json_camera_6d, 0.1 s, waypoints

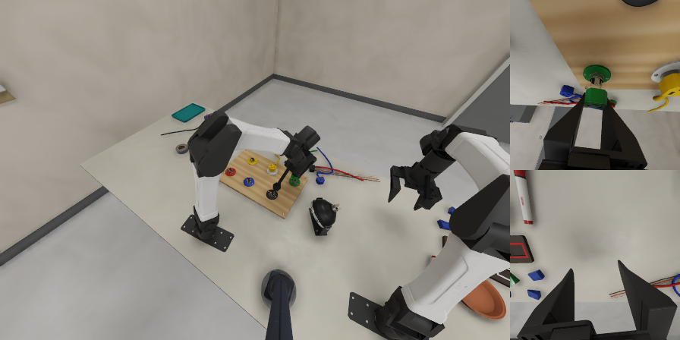R 506 115 595, 1 67 74, -91 -30 28, 75. L 177 20 747, 43 27 86, -60 -62 50, 31. Camera 642, 0 -65 -76
{"right": {"position": [0.506, 0.115, 0.595], "rotation": [-0.404, 0.677, -0.615, -0.915, -0.295, 0.276], "gripper": 0.075}, "left": {"position": [0.177, 0.020, 0.747], "rotation": [-0.669, 0.736, 0.104, -0.604, -0.620, 0.501], "gripper": 0.031}}

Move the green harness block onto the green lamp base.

{"right": {"position": [0.506, 0.115, 0.595], "rotation": [-0.404, 0.677, -0.615, -0.915, -0.295, 0.276], "gripper": 0.075}, "left": {"position": [0.178, 0.023, 0.750], "rotation": [-0.654, 0.741, 0.152, -0.589, -0.625, 0.512], "gripper": 0.022}}
